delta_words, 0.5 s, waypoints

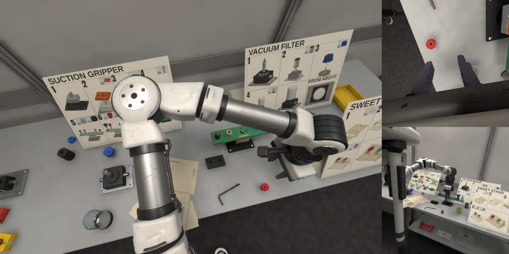R 245 527 149, -1 100 0, -22 0 98, 44. Base. Camera 655, -3 87 49, 100 4 0

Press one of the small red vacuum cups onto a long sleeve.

R left 5 down 58 near 38 tipaway 0 B500500500
